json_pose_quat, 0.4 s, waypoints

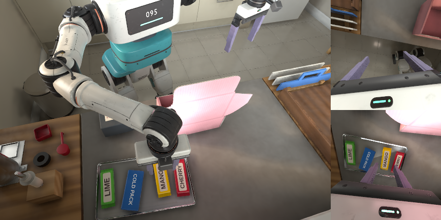R 602 -245 890, 0 0 -100, 37 93 0, 58. L 354 308 966, 0 0 -100, 0 -100 0, 128. Base. Camera 752 -346 1473, -46 32 -83, 55 83 2
{"right": {"position": [0.602, -0.245, 0.890], "rotation": [0.002, -0.190, -0.982, -0.001], "gripper": 0.058}, "left": {"position": [0.354, 0.308, 0.966], "rotation": [0.000, 1.000, 0.001, 0.000], "gripper": 0.128}, "base": [0.000, 0.000, 0.000]}

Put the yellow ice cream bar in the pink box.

{"right": {"position": [0.600, -0.246, 0.775], "rotation": [0.001, -0.195, -0.981, -0.001]}}
